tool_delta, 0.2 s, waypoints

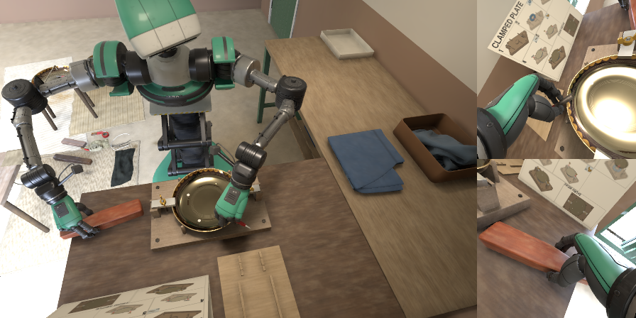R -473 802 325, 23 97 11, 42 0 -91, 42, tips 15 19 124, 24 76 125, 6 75 125, -10 41 58, -21 41 53. L -18 686 308, 3 100 5, 52 -6 85, 8, tips 15 -35 124, 24 -58 126, 6 -57 126, -11 -43 56, -22 -42 51. Base. Camera 796, 2 80 60, 100 -2 0

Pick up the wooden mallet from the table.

R506500478500500500485t503534489i498483496m499483494r499501498l500500499 L472480506499502463492t501486495i499506498m500508496r500500500l501501501 B500500500
